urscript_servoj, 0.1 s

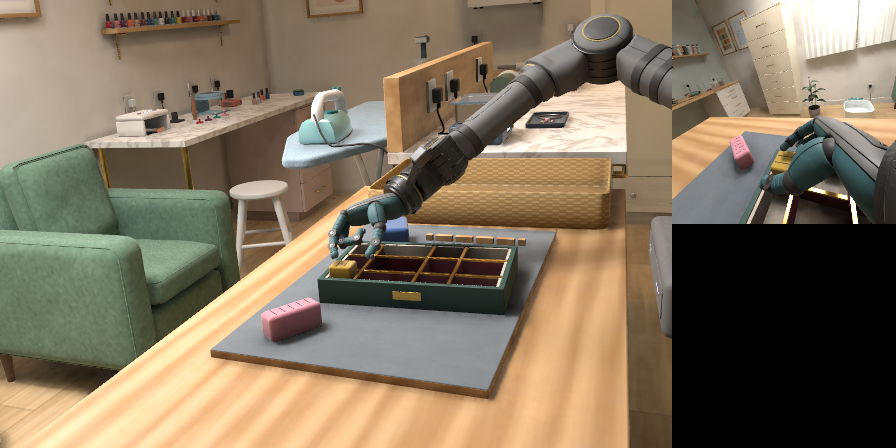R joints 44 64 60 98 44 9 -42, 585 171 82, -3 84 -54, 100 1 -4, 27, tips 13 12 105, 13 66 105, 6 37 57. Torso joints 524. Base. Camera 253 1054 409, 36 -89 -29, -93 -35 -8
servoj([0.7700, 1.1192, 1.0449, 1.7135, 0.7680, 0.1556, -0.7411])
rq_move(171)
set_thumb([0.013, 0.012, 0.105])
set_index([0.013, 0.066, 0.105])
set_middle([0.006, 0.037, 0.057])
set_torso([0.524])
set_base([0.000, 0.000, 0.0000])

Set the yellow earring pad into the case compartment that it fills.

servoj([0.7793, 1.0888, 1.0373, 1.7552, 0.7733, 0.1439, -0.7260])
rq_move(173)
set_middle([0.006, 0.037, 0.060])
